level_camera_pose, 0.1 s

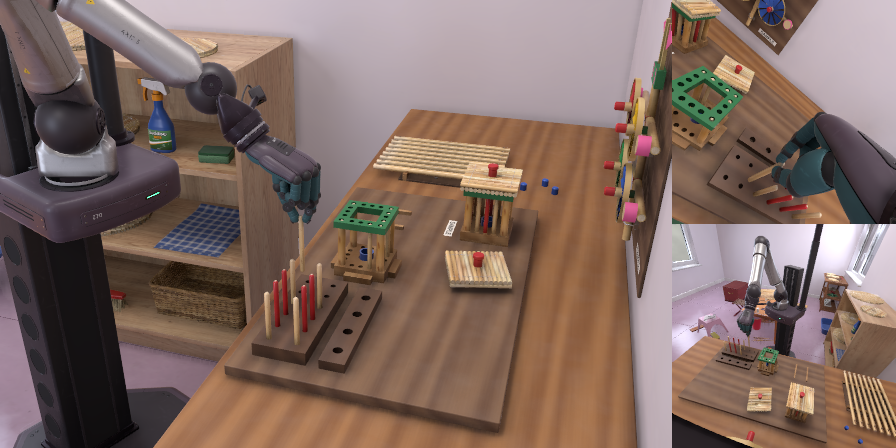R -57 501 1027, 8 100 -3, 95 -9 -29, 0, tips 15 38 124, 16 56 125, 7 44 65, -10 41 58, -22 41 52. Base. Camera 684, 0 45 89, 100 0 0
R486625507508600497595491471000t500500500i500500500m500500500r500500500l500500500 B500500500

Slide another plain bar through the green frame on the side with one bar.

R491611513508600498596492474000t501508497i501493498m500500499
